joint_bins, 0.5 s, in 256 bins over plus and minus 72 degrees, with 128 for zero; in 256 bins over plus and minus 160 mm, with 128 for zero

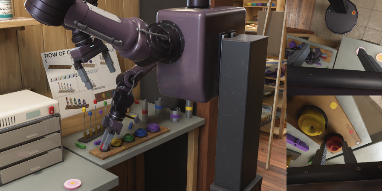R joints 73 19 -110 95 -41 -24 101, 441 57 35, 24 33 -91, -82 58 0, 34. L joints 154 63 -130 133 -77 52 160, 297 201 370, -26 -27 -93, -8 96 -26, 110. Torso joints 877. Base. Camera -532 1008 654, 60 -75 -29, -78 -63 -1

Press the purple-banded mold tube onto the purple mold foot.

128 128 128 128 128 128 128 109 128 128 128 128 128 128 128 255 128 128 128 128
